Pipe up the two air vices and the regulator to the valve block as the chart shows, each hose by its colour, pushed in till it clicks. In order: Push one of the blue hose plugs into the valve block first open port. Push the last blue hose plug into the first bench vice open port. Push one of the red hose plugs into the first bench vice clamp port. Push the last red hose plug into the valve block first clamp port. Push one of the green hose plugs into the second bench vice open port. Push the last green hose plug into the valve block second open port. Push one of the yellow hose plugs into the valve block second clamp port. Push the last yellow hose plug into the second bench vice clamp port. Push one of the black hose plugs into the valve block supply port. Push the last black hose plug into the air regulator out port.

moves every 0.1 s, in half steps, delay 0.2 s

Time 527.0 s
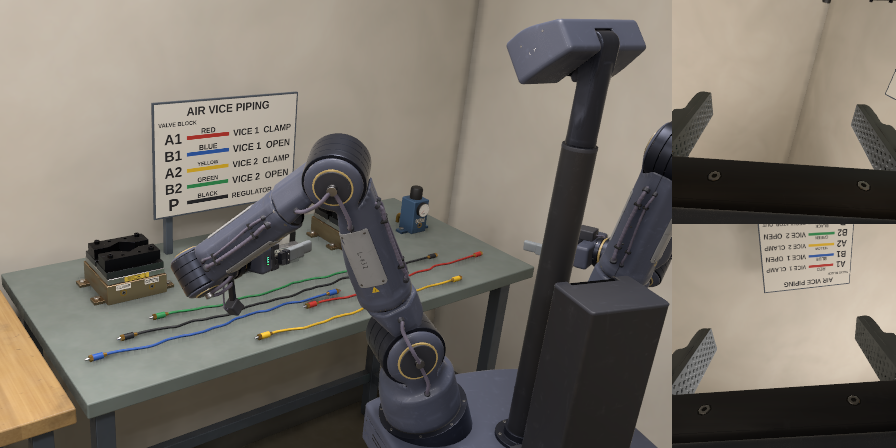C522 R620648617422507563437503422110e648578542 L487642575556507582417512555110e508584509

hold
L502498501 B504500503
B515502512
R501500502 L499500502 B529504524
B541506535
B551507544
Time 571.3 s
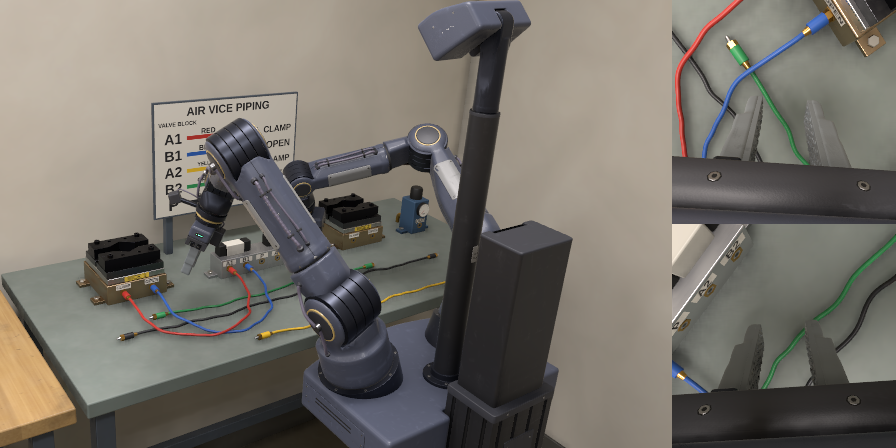C522 R497693684510591539597500475032e566618673 L431690634465594500501500600032e466596567

R559502526498538501500e533502515 L533508515499468502500
R558502524496536501500 L533508515500468500500
R560502524496536501500 L533506515500468500500
R560502524498536501500 L535508515500468500500
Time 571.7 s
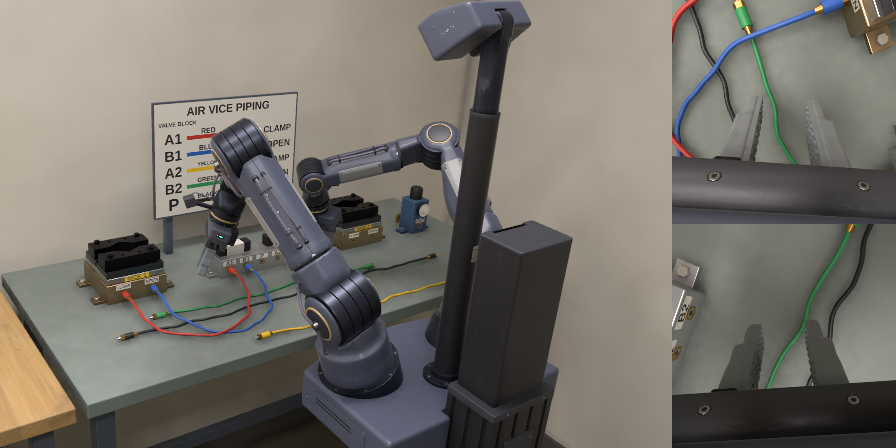C522 R508694689518592534588501452032e572618675 L437692637465593493480500598032e466598572

R556502523498536501500 L533508515500468500500
R557502525498536501500e537500508 L534508513500468500500
R559502526499536502500e539502508 L533508515500470500500
R558502524499528502500 L533508515500476500500
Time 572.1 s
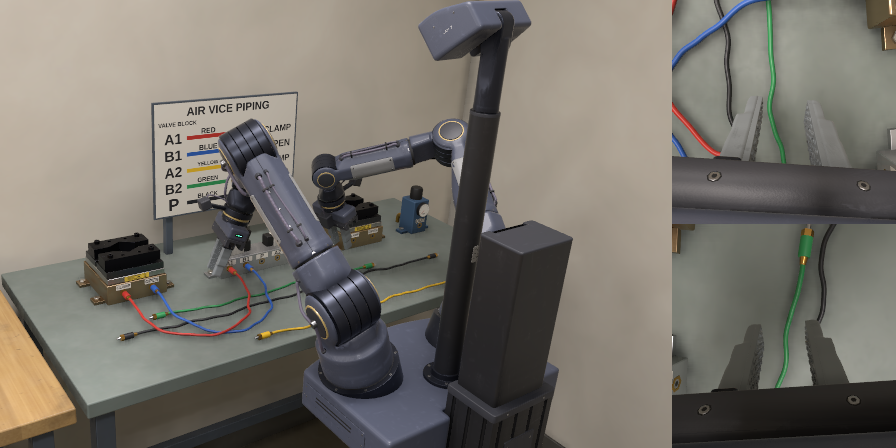C522 R522695696526593525569500428032e582616677 L446694641469593483454500589032e469601582

R552502522499516502500 L531508514500486500500
R537500516500508500500 L522504510500494500500
R517500507
hold
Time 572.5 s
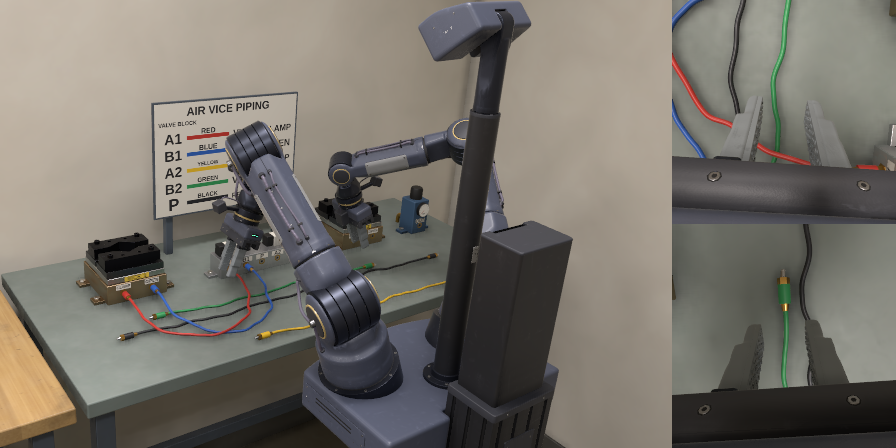C522 R533696701528594520558501418032e590614678 L452696644471593479443500582032e471603588

R501498498500500500500
hold
hold
R499498498 L501500498
L499500498
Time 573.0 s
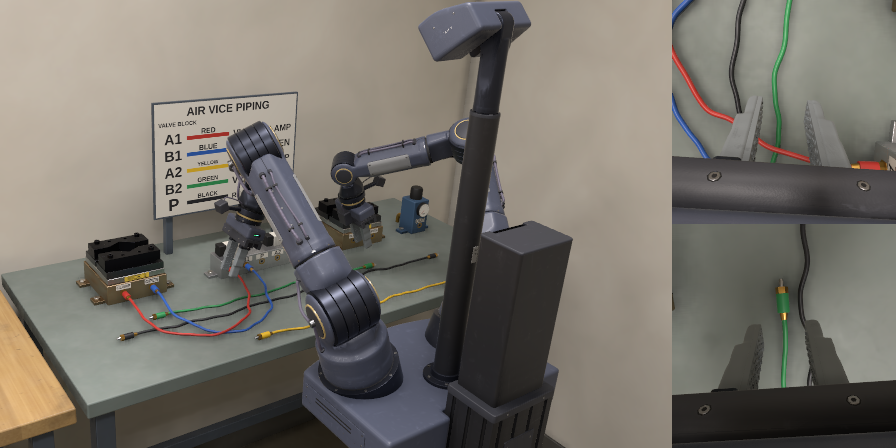C522 R533696701528594520557500418032e590614678 L452696644471593479443500582032e471603588

R499498498
L499500498
hold
hold
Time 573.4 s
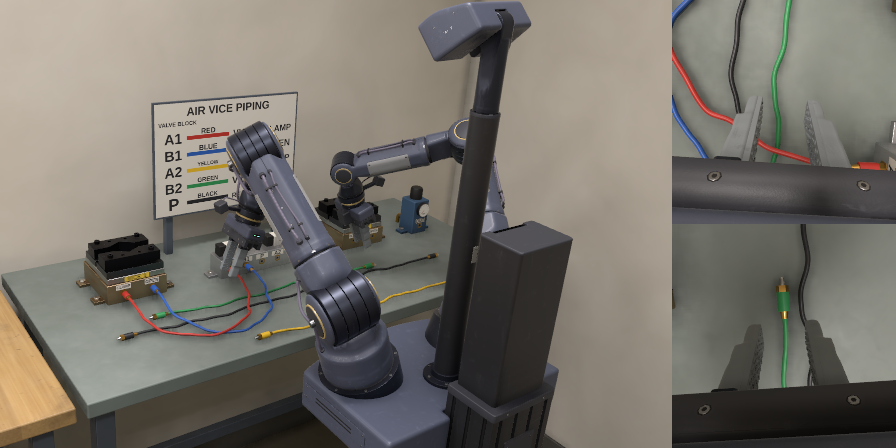C522 R533696701528594520558500418032e590614678 L452696644471593479443500582032e471603588

R508522502
R514546508
R519562513498500501500e507532520
R519562513e508536523
R516550508
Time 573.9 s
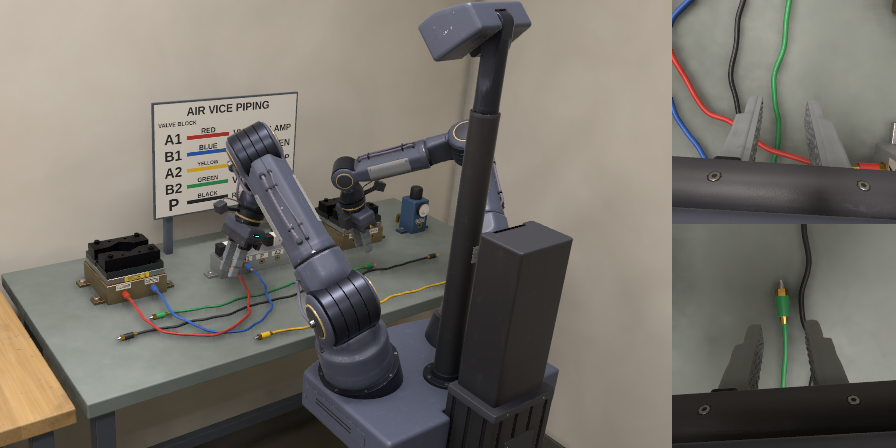C522 R535702702528594520558500418032e591618680 L451696644471593479443500582032e471603588

R509530506
R496514514
R486504523
R488508515
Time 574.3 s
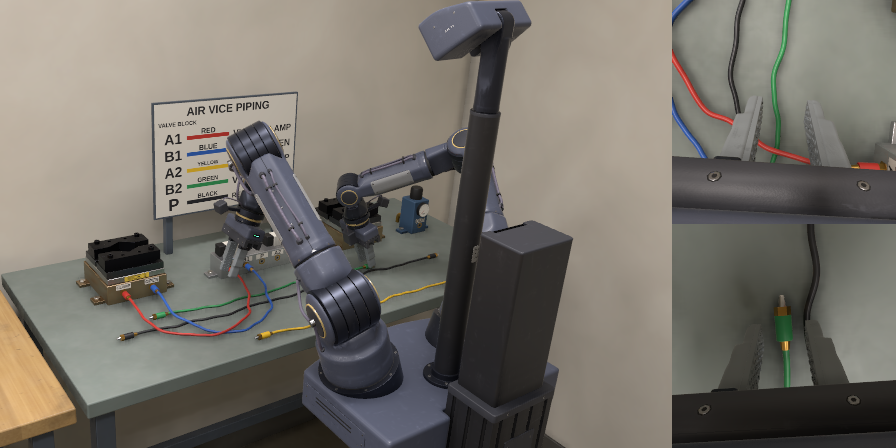C522 R537712705528594519558500418032e591623682 L452696644471593479443500582032e471603588

R497516505
R501512498
hold
hold
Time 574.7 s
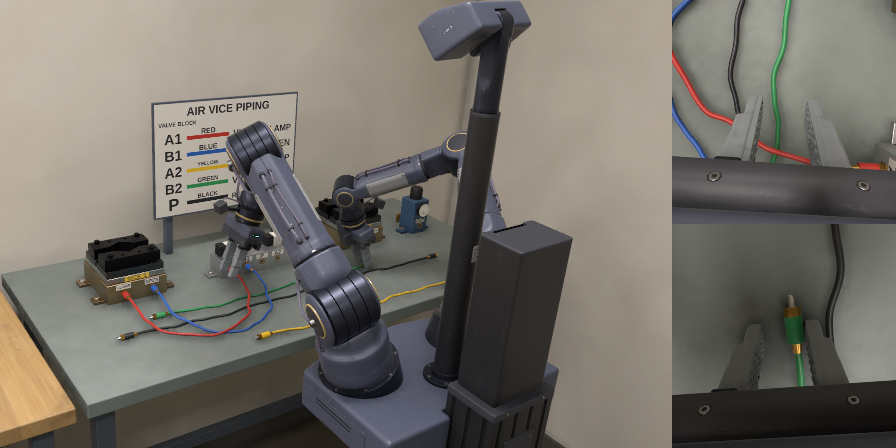C522 R535715708528594519558500418032e589625683 L451696644471593479443501582032e471603588

R501502498500500500468
hold
hold
hold
hold
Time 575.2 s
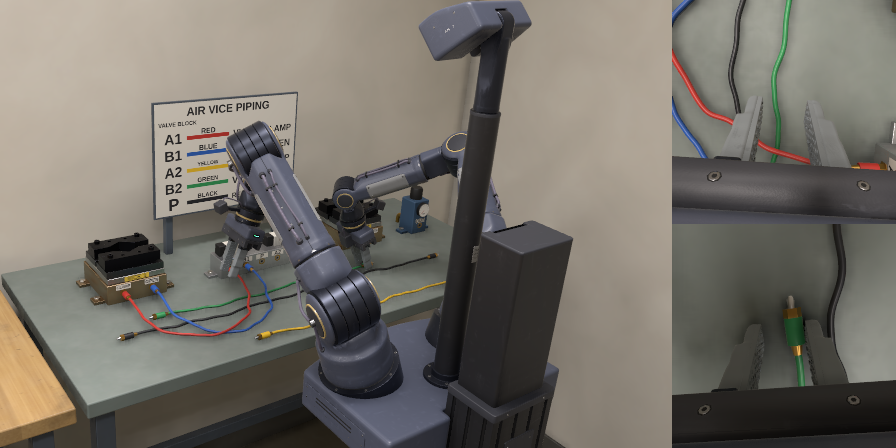C522 R535715708528594520557500418021e588625683 L452696644471593479443500582032e471603588

hold
R510492501 L508498502
R521476508 L516498508
R540456521e539478492 L530498518
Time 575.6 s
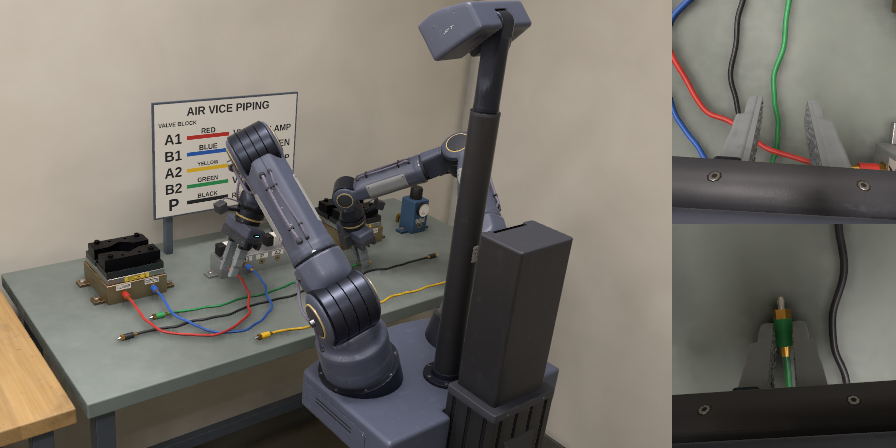C522 R536714709528594519557500418013e589624683 L452696645471593479443501582032e471603588

R560444532e555472488 L542498528
R577450545e562472485 L550498532
R584468551e559480487 L550498532
R592484553e559488489 L550500532
